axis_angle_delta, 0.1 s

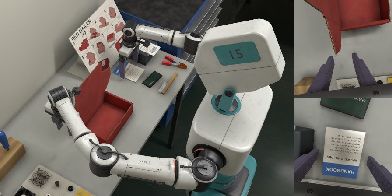R 620 -337 35, 0 0 -100, 0 100 0, 122. L 624 193 154, 9 -11 -99, -100 2 -9, 45. Base. Camera -9 868 1477, 25 -58 -78, -89 -46 6

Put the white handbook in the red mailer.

right position: 0.1 -0.2 -1.2; rotation: -0.01 0.03 1.00 1.8
base: 0.0 0.0 0.0
